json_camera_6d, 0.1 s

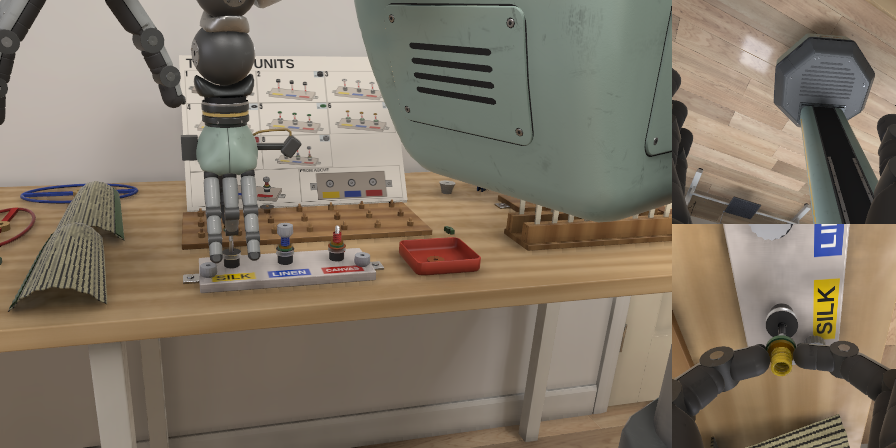R -144 8 822, -2 94 33, 23 33 -92, 14, tips 0 -18 129, 23 91 139, 0 13 130, -23 91 139. L -210 -109 507, -2 94 34, 81 -18 56, 126, tips 0 76 145, 23 -74 147, 0 -74 147, -23 -74 147. Base. Camera 356, 2 -94 -34
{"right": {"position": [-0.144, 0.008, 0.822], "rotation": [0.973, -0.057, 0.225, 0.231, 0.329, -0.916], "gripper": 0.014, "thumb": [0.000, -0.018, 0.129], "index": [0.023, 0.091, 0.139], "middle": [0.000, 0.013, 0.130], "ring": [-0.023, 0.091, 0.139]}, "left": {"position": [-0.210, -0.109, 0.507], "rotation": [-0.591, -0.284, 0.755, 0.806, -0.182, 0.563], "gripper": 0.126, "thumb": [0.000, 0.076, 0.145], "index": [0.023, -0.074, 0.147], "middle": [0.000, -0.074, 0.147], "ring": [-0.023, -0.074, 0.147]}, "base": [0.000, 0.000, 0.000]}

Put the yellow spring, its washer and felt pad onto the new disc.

{"right": {"position": [-0.145, 0.013, 0.824], "rotation": [0.973, -0.056, 0.226, 0.231, 0.329, -0.916], "gripper": 0.000, "thumb": [0.000, -0.016, 0.128], "index": [0.023, 0.091, 0.139], "middle": [0.000, 0.008, 0.128], "ring": [-0.023, 0.091, 0.139]}, "left": {"position": [-0.210, -0.109, 0.507], "rotation": [-0.590, -0.285, 0.755, 0.807, -0.181, 0.563], "gripper": 0.126, "thumb": [0.000, 0.076, 0.145], "index": [0.023, -0.074, 0.147], "middle": [0.000, -0.074, 0.147], "ring": [-0.023, -0.074, 0.147]}, "base": [0.000, 0.000, 0.000]}
